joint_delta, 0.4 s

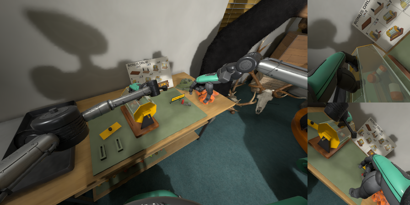R joints 75 85 -69 117 89 -57 2, 452 -296 287, 0 1 -100, 86 50 0, 43, tips 15 7 124, 15 87 125, 6 43 75, -10 40 67, -21 39 60. L joints 72 1 -82 63 11 -94 75, 615 16 192, 18 39 -90, -91 -29 -31, 28, tips 14 -25 124, 23 -67 125, 6 -69 125, -10 -43 56, -22 -41 51. Torso joints 342. Base. Head -9 40. Camera 101 -14 605, 73 -12 -68, -16 -99 1

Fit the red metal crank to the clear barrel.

R500500500500500500500487t500512499i501486499m500500499r500500499l500500500 L500500500500500500500510t501505500i500495500m500496500r500502508l500502505 B500500500 E501500
